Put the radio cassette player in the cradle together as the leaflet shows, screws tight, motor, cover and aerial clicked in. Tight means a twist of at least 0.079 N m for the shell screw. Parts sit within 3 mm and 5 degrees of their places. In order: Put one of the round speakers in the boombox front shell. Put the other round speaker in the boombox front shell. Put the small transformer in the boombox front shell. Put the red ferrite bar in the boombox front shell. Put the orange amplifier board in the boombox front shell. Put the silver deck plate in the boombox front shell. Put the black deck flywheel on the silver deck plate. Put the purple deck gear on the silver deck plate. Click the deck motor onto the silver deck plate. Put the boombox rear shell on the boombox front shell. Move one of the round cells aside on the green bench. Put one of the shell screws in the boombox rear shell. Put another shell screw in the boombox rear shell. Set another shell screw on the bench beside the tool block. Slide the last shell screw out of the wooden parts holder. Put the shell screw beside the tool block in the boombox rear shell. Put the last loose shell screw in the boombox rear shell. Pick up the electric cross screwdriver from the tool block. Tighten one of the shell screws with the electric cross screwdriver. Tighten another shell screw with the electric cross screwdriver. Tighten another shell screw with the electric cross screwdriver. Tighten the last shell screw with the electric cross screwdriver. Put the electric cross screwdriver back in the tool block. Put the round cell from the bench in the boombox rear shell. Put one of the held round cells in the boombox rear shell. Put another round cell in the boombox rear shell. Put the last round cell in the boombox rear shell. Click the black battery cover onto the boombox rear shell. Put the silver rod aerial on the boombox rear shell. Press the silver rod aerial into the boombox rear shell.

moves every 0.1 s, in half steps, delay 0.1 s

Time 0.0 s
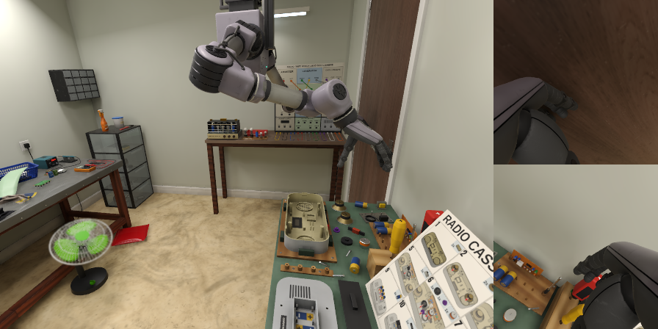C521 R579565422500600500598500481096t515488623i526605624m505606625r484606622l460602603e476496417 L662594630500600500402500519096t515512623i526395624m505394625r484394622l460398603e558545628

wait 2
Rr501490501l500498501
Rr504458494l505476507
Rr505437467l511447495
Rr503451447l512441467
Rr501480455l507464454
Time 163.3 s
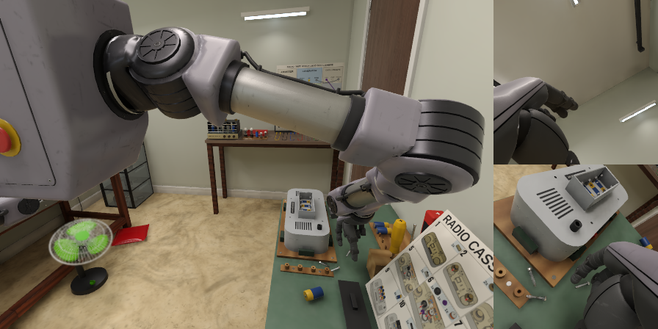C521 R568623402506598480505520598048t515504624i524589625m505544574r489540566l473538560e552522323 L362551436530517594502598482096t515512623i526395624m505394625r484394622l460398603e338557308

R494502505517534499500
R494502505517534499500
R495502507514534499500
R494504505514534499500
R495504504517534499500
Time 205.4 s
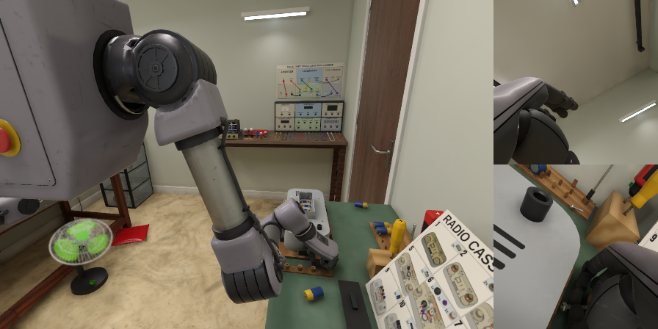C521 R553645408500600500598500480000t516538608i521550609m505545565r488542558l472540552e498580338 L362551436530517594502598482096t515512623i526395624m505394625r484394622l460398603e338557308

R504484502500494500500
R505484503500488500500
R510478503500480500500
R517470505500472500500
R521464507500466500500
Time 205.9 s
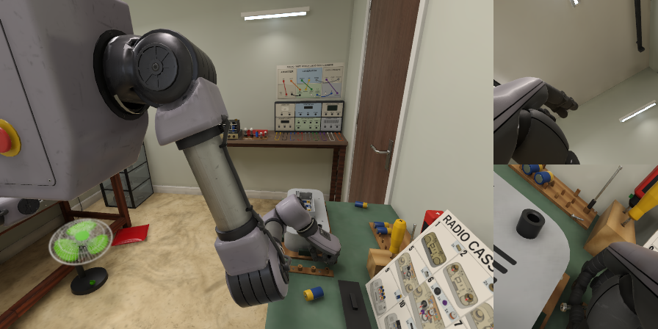C521 R554640408500600500600500490000t515537608i521549609m505545565r488542557l472540552e502578333 L362551436530517594501598482096t515512623i526395624m505394625r484394622l460398603e338557308

R522462505500464500500
R521464507500464500500
R519464508500462500500
R519468508500462500500
R521472507501462502500
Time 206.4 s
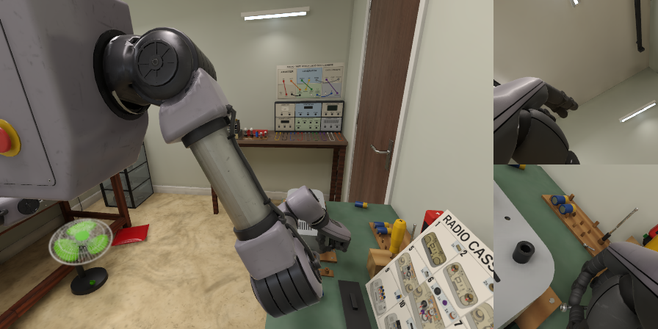C521 R560630410500600500597500524000t515537608i521549609m505545565r488542557l472540552e515570325 L362551436530517594502598482096t515512623i526395624m505394625r484394622l460398603e338557308

R527472509501462502500
R536474513500464500500
R538490516500464500500
R540506515500462500500
R536518513501462502500
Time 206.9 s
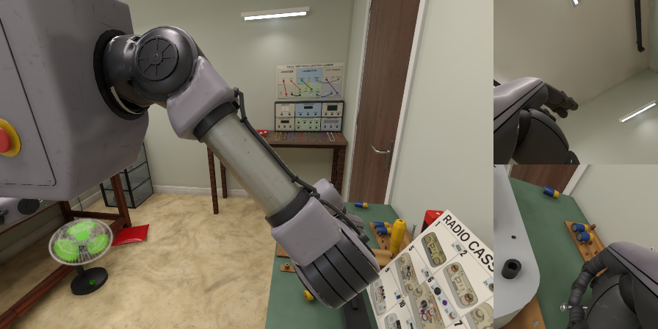C521 R568625413500600499583500556000t515537608i521549609m505545565r488542557l472540552e529558322 L362551436530517594502598482096t515512623i526395624m505394625r484394622l460398603e338557308

R529522510501464502500
R523526510500462500500
R522530508502462499500
R522534508502464499500
R522536505500464500500
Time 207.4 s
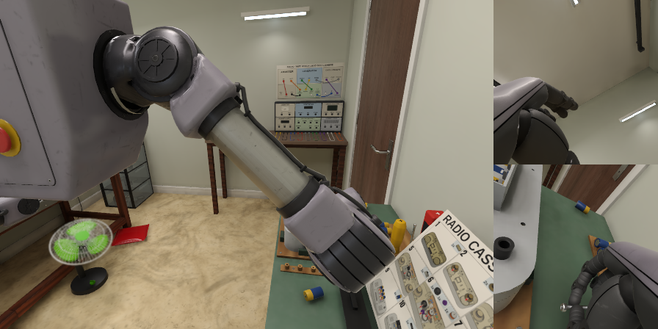C521 R575632416500600500559500581000t515537608i521549609m505545565r488542557l472540552e531557325 L362551436530517594502598482096t515512623i526395624m505394625r484394622l460398603e338557308

R521534507500466500500
R521530507500468500500
R514524504500474500500
R508518504500480500500
R504520502
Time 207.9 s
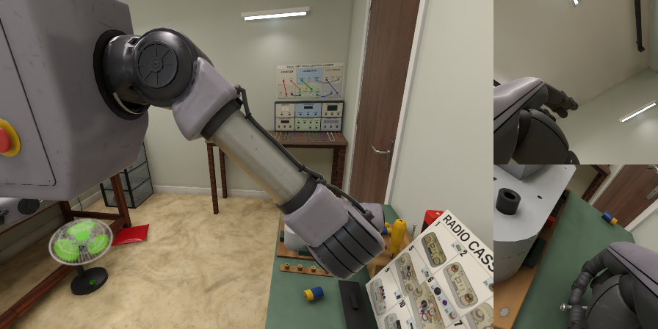C521 R580640417499600500537500593000t515537608i521549609m505545565r488542557l472540552e532559331 L362551436530517594502598482096t515512623i526395624m505394625r484394622l460398603e338557308

R501526502
R500528500
R500522500
hold
R500504500
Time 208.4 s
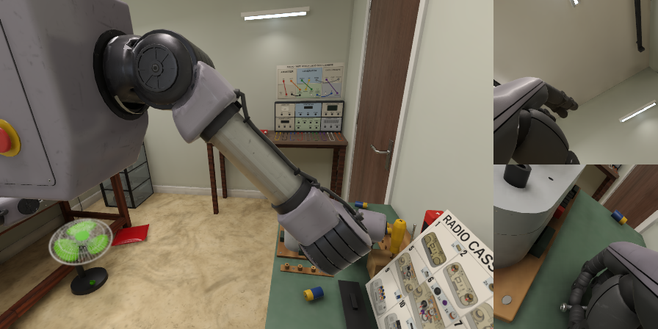C521 R581646417499600500533500595000t515538608i521549609m505545565r488542557l472540552e530562336 L362551436530517594502598482096t515512623i526395624m505394625r484394622l460398603e338557308

R500502500
hold
R500500500
hold
Ri500497498
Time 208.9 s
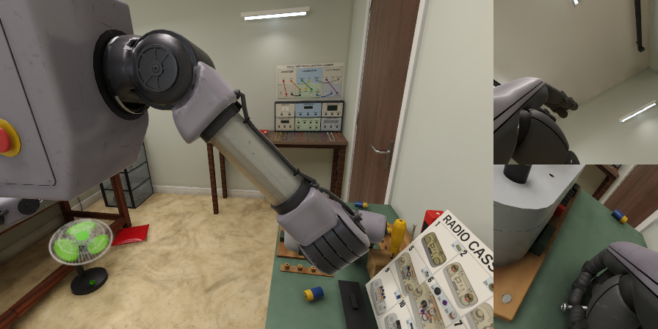C521 R581646418499600500533500595000t515538608i521549609m505545565r488542557l472540552e530562336 L362551436530517594502598482096t515512623i526395624m505394625r484394622l460398603e338557308

Rt501501500i500499499
Rt500499500i500501500
hold
Rt500498500i500501500
Ri500501500
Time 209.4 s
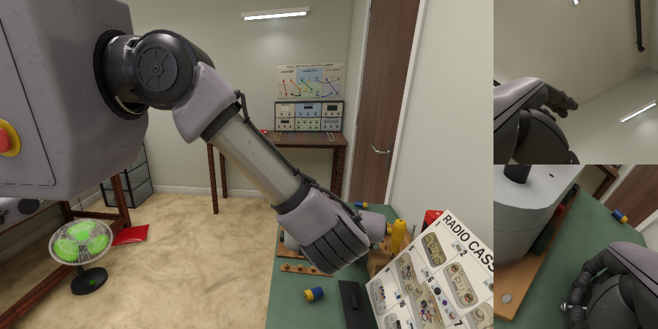C521 R581646418500600500533500595000t514537608i521550610m505545565r488542557l472540552e530562336 L362551436530517594502598482096t515512623i526395624m505394625r484394622l460398603e338557308

Rt500497500i500503500
Rt500493500i501510500m500499504r500499504l500499503
Ri501510500m500500506r500499505l500498505
Rt501496501m500500506r500499506l500498505
Rt501500501m500500505r500499505l500499504
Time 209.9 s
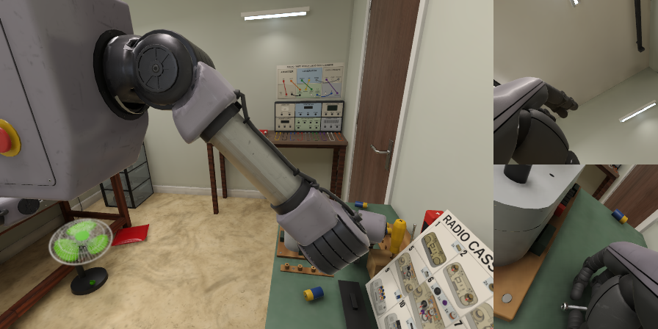C521 R581646418500600500533500595006t514530608i522559609m505544568r489541561l473538555e530562336 L362551436530517594502598482096t515512623i526395624m505394625r484394622l460398603e338557308

Rt501502500m500499504
Rt500502500l500500502
hold
hold
R500490497
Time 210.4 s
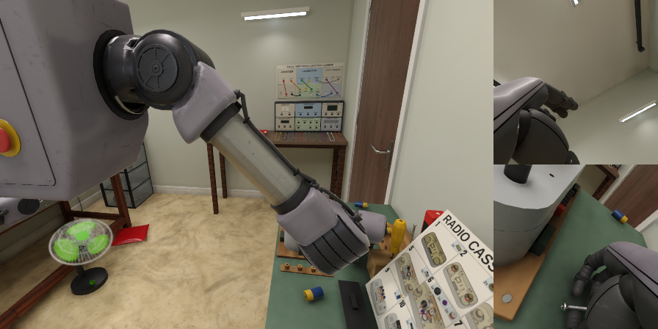C521 R581646418500600500533500595006t515531608i522562610m505543574r489540566l473537560e530562336 L362551436530517594502598482096t515512623i526395624m505394625r484394622l460398603e338557308

R499478496
R490468497
R484464502
R490466503499508498500
R502472503499516498500
